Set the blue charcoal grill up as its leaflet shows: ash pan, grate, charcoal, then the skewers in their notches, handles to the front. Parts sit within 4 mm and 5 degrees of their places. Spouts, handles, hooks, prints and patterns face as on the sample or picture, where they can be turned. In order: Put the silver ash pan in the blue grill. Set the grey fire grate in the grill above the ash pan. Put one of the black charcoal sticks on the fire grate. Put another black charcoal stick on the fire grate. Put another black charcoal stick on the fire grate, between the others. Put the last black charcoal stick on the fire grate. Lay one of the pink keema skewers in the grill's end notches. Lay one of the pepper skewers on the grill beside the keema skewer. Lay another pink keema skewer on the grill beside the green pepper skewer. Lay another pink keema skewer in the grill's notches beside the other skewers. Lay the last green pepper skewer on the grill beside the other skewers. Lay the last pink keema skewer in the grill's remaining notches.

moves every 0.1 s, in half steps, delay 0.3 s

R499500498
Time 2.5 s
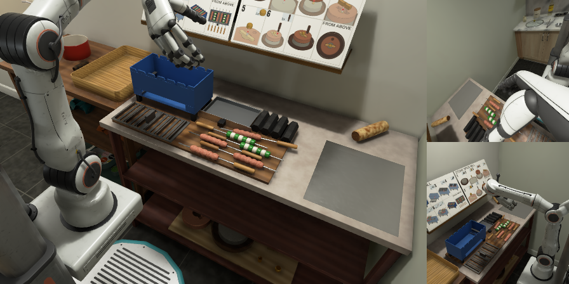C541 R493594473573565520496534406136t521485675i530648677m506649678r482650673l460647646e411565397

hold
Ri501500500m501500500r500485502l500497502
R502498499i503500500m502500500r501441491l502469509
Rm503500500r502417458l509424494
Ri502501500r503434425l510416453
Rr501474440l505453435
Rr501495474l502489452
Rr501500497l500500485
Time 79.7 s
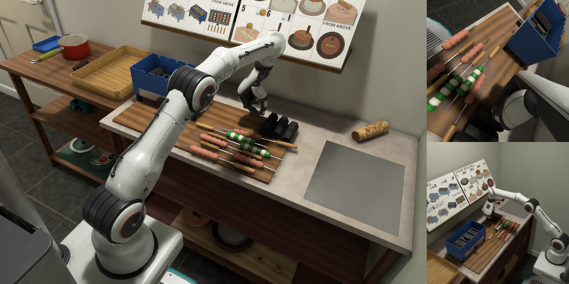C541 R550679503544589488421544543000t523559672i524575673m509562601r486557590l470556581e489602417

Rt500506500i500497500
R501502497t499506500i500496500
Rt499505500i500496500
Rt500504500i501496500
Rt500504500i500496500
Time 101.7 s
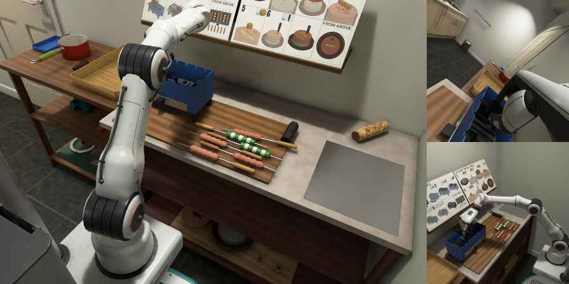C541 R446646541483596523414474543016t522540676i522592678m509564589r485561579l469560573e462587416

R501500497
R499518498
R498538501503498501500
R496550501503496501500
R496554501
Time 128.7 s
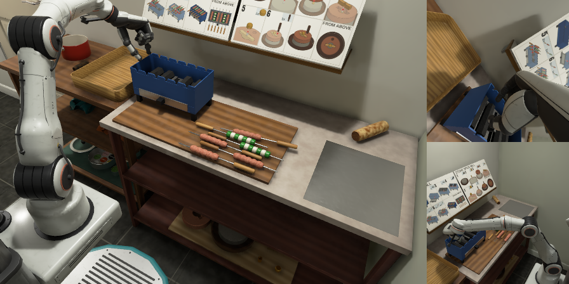C541 R427647558537591483546498589023t521535677i522598678m509561605r486557594l470556584e393579434

hold
hold
hold
hold
hold
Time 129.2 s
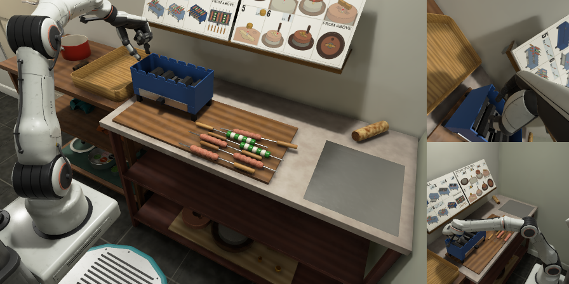C541 R427647558537591483546498589023t521535677i522598678m509561605r486557594l470556584e392579434

Rt500495501i500507502m500500506
Rt500480503i501521503m499503527
Rt500467502i504536501m497531559
Rt500459497i509538497m499575561
Rt501471496i508525496m501571537
Rt500484496i507512497m503544509
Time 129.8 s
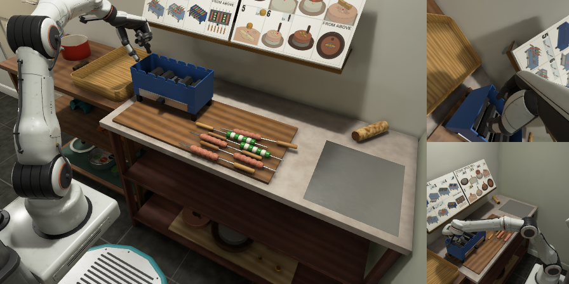C541 R427647558537591483546498589046t521521679i523615681m508562627r486557594l470556584e392579434

Rm502522500
hold
Rt500499500
hold
hold
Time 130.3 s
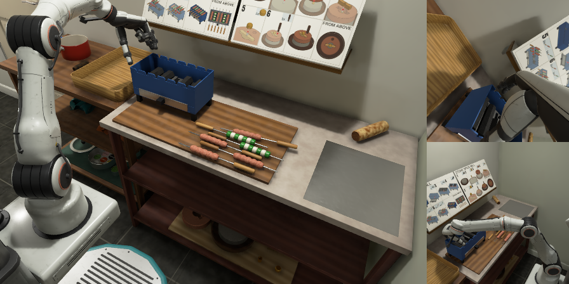C541 R427647559537591483546498589136t521485675i533648677m509646678r486557594l470556584e392579434

hold
R520490485502500499500t500503501i500493501m500497500
R542482475506500500500t500508501i500488501m500491500
R566472460509498501500t500512501i500486500m500487500
R580468453511498500500t500511500i500488500m500487500
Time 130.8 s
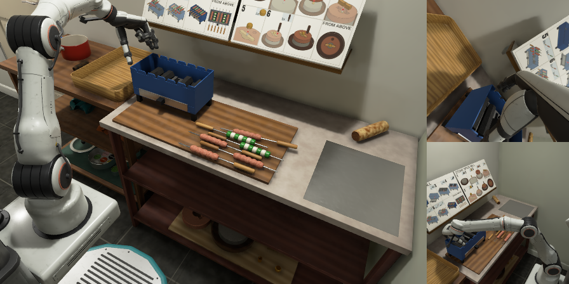C541 R427647558537591483546498589136t521484675i534648677m509649678r486557594l470556584e392579434

R589464449513500499500t500512500i500487500m500487500
R593464447512500497500t500512500i500486500m500488500
R595466447512498497500t500513500i500487500m500488500
R597468446512498497500t500512500i500487500m500488500
R595470447512498497500t500511500i500488500m500488500
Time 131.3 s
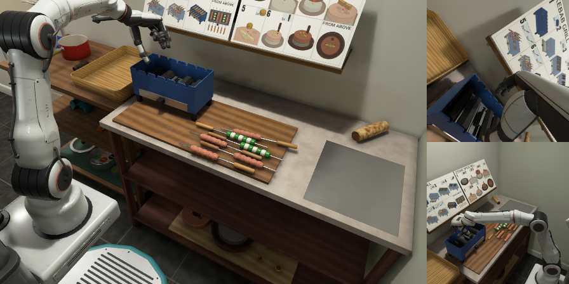C541 R447640548538592492546489588103t521502677i534625678m509629678r486557594l470556584e396572421

R598472448512498497500t500510500i500488500m500488500
R599476447510498498500t500510500i500488500m500488500
R600480449507498497500t500510500i500489500m500488500
R600484449507496497500t500510500i500489500m500488500
R598492450506496500500t500510500i500495500m500488500
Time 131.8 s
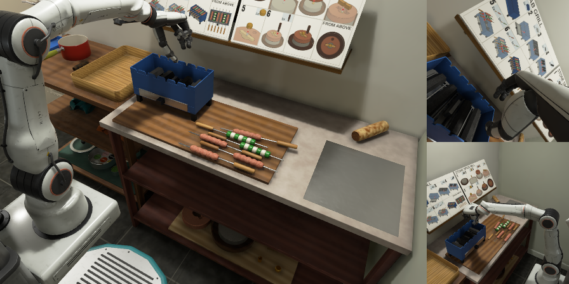C541 R473632534539592503543479588064t521521677i534603678m509609678r486557594l470556584e399567406

R604498447504496500500t500510500i500495500m500490500
R602504448504496500500t500511500m500495500
R598512450504496500500t500502500
R598520448504496500500t501510497i499494498m500494498r500500497l500500498
R596528448504496500500t500503500i500499500m500499500r499500500l501500500
